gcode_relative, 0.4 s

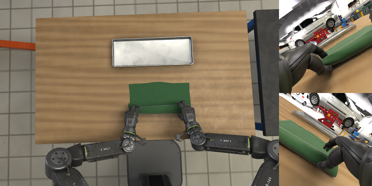R 461 -103 902, 25 21 -94, 97 0 25, 46, tips 13 10 105, 19 69 105, 5 69 105, -8 34 55, -18 33 50. L 464 111 882, 43 -23 -88, -90 1 -44, 21, tips 13 -22 104, 20 -55 106, 6 -56 106, -9 -35 47, -18 -35 43. Base. Camera 473 90 1939, 8 0 -100, -4 -100 -1

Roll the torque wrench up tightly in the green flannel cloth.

T1 G91 G1 X1.6 Y2.8 Z-8.9 A-0.2 B-4.4 C-0.2 S46.3
T2 G91 G1 X0.0 Y0.0 Z0.0 A0.0 B0.0 C0.0 S6.1
